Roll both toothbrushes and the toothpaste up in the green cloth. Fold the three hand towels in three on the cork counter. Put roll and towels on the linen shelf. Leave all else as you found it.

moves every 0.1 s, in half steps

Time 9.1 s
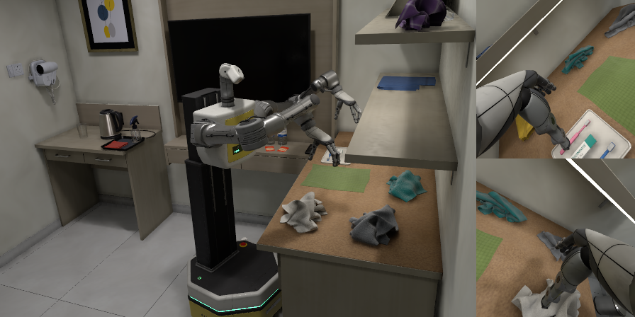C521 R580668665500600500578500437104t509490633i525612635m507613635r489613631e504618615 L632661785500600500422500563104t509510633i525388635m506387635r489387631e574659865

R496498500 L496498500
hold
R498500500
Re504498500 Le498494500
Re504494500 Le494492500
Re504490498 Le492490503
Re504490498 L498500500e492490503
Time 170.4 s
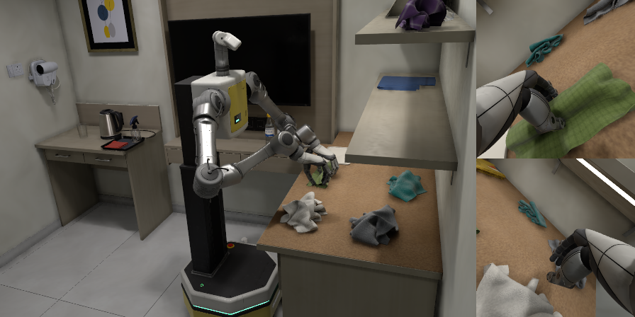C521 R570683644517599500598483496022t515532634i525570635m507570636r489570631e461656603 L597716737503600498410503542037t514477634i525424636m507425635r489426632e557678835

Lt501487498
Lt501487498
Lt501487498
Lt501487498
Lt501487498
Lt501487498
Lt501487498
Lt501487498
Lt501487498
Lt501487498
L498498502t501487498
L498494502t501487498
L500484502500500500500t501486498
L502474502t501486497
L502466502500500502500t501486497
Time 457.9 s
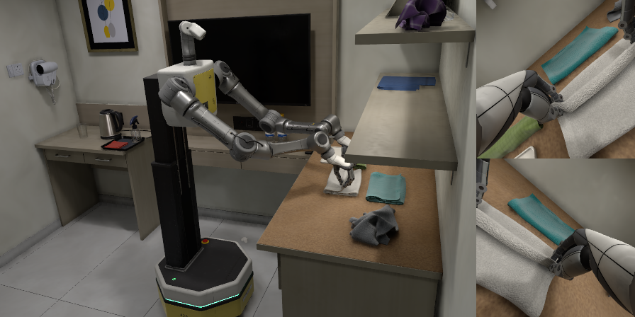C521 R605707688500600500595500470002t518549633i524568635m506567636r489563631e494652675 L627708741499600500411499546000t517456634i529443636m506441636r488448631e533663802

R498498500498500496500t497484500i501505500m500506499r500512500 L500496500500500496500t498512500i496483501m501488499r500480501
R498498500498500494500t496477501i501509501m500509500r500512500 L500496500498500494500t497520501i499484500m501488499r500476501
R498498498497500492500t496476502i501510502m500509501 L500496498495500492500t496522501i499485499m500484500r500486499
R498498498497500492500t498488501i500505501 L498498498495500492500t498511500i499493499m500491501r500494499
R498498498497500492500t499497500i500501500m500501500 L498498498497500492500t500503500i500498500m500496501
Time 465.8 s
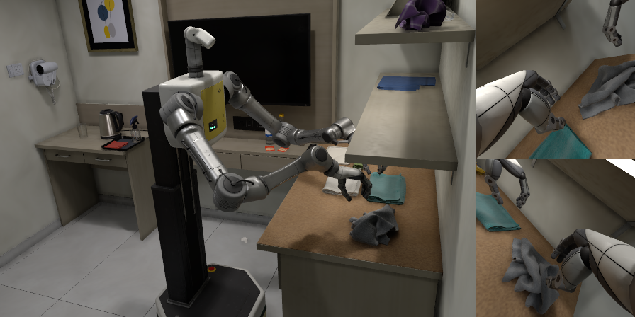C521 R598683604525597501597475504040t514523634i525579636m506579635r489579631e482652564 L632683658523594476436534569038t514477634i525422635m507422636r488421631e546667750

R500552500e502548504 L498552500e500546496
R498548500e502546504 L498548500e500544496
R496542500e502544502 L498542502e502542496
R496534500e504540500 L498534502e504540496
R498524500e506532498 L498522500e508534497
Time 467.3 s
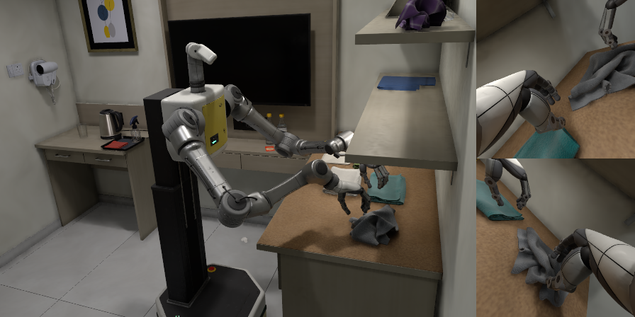C521 R599697606523597500597477497041t514522634i525580636m506580635r489580631e485667567 L632698655519596478438529573037t514476634i525423635m507423636r488422631e550678748

R504506530501522510500 L506508469513516509500
R504506532501524510500 L506510467513516511500
R504508532501526510500 L503512466513516511500
R504510532501526512500 L504512468513516509500
R504508532501524512500 L504510472513514507500
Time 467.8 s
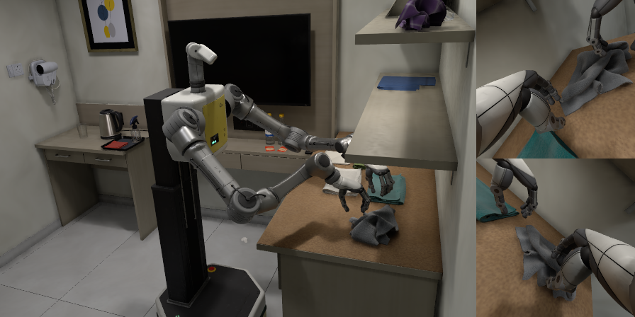C521 R600699613514599497596485478041t514522634i525580636m506580635r489580631e493671578 L634701648509599486447517583037t514476634i525423635m507423636r488422631e558668739

R504510528503522510500 L504512478510512505500
R502510524503520508500 L501514484510510505500
R501510518502516506500 L499516490508508503500
R501510516500514506500 L498514496506504504500
R501514514500514506500 L498520500506504504500
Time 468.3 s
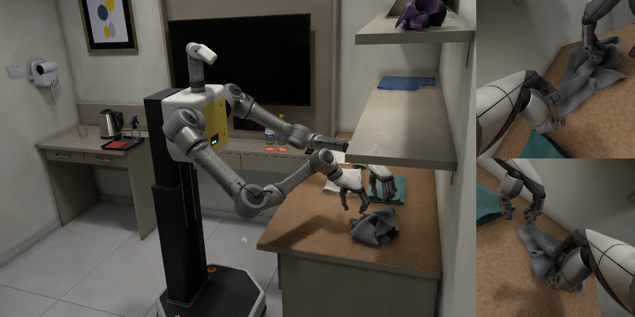C521 R601703619505600498591494460041t514522634i525580636m506580635r489580631e499672587 L635706644502600495454506589037t514476634i525423635m507423636r488422631e561663732

R501516514502512506500 L498524500506504502500
R501518512502510506500 L498526498504502502500
R503518508502510504500 L496524498504502502500
R501518508502508502500 L498520498504502502500
R498516506502506502500 L498516500
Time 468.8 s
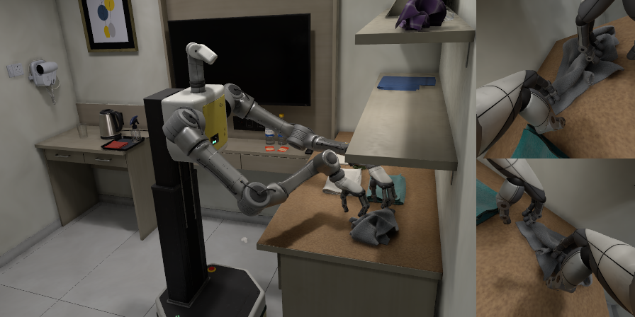C521 R602707622501600500587499451041t514522634i525580636m506580635r489580631e501673593 L635712644500600499457501590037t514476634i525423635m507423636r488422631e562662728

R498514504500504502500 L498510500502500500500
R498510502 L498504498
R498508500 L503500492
R498508498 L505498486
R498508500e502496500 L507496481
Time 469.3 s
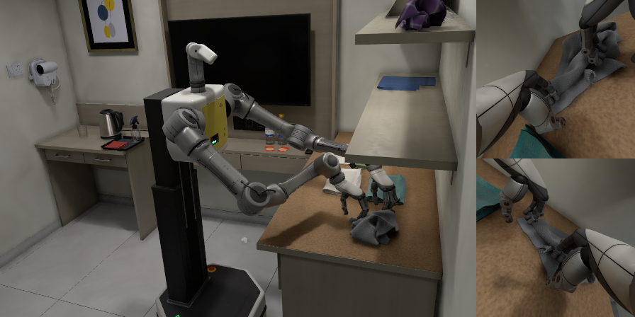C521 R602711623500600500586500450041t514522634i525580636m506580635r489580631e501674595 L636714642500600500457500590037t514476634i525423635m507423636r488422631e562662725

R498506500 L507498483
R498504500 L507498487
L503498492
L500496496
R498498500
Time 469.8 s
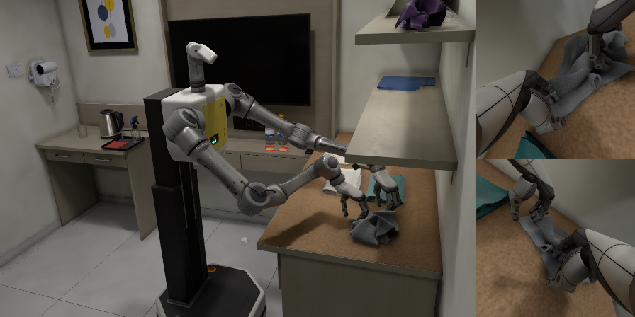C521 R602712623500600500586500450041t514522634i525580636m506580635r489580631e501674595 L638714639500600500457500590037t514476634i525423635m507423636r488422631e562659720

hold
L498498500
hold
hold
R498500500 L496498502t500499500i500501500m500502500r500502500
R496504500 L494498504m500501500r500505500
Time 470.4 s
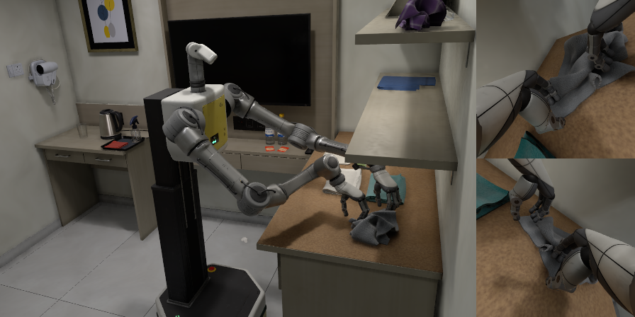C521 R602712623500600500586500450041t514522634i525580636m506580635r489580631e501674595 L638714639500600500457500590036t514476634i525423635m507424636r488422631e562659720

R496506500 L492498507t501492498i500504499m500503499r500506500
R498508498 L492498507t500499500i500501500m500502500r500501500
R498506498 L494498504t500499500m500501500r501500500
R498504500 L494498504t500493499i500504500m500502500r500503500
R498502500 Lt500501500i500501500m500501500r500499500
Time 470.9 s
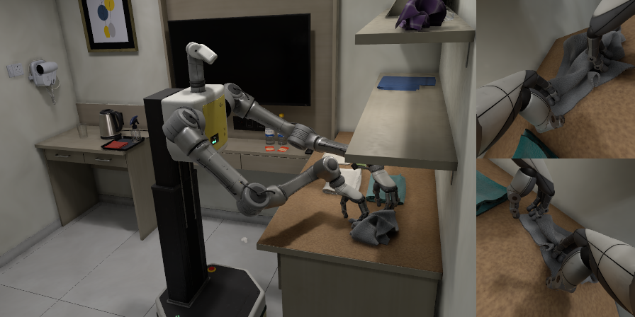C521 R602714623500600500586500450041t514522634i525580636m506580635r489580631e501674595 L637714640500600500457500590028t515471633i525426635m506426635r489427631e562660722

Lt500499500i500501500m500502500r500501500
Lt499504501i500499500m500499500r500498500
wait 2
R498502500 L498502500
R498506500 L498508500
R498510500 L496510500
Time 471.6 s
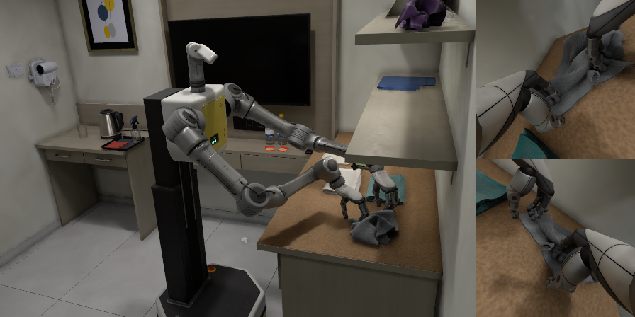C521 R602715623500600500586500450041t514522634i525580636m506580635r489580631e500675595 L637715641500600500457500590030t515473634i525427635m506426635r489426631e562660722

R498508500 L496508500
R496506500 L496504500
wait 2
Li500499501
Rm500501501
L498502500
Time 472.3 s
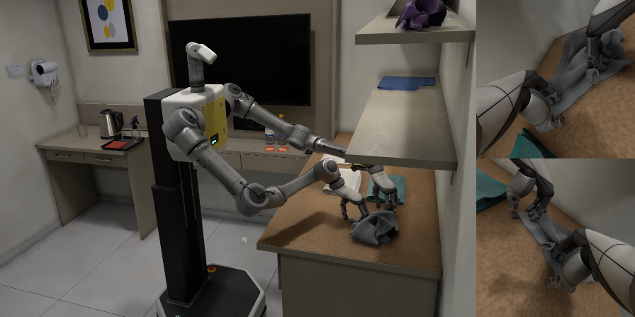C521 R602716623501600499586499450041t514522634i525580636m506580635r489580631e500675595 L637716641500600500456500590030t515473634i524427636m506426635r489426631e561661722

Lm500500501
Rm501501502 Li501498500
hold
R498504500
L496504500
Rm500501501 Lm500498500
R498504500
Li500498501m501498501
Rm500502501
hold
Li500497500
Rt500502500i500498500m500499501r500498500 Lt500498500i500502500m500501501r500502500
Rt501505500i500494500m500495500r500495500 Lt501495500i500505500m500505500r500505500
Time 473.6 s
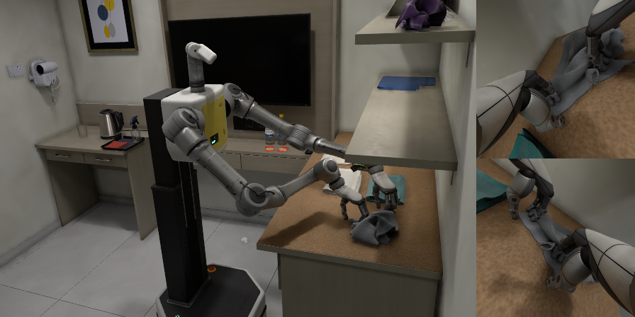C521 R602716623501600499586499450039t514523634i525579636m506579635r489579631e500675595 L637716640501600499456501590028t515472634i525428636m507427635r489427631e561661721

Rr500495500 Li500505500r500505500
R496502500t501504500i500494500m500498500r500495500 Lt501496500i500506500m500505500r500505500
Rt501504500i500494500m500501500r500495500 L496502504t501496500i500507499m500505500r500505500
Ri500494500m500501500r500495500 Li500507499m500505500r500505500
Rt501504500i500494500r500495500 L496504504t501496500i500507499m500506499r500505500
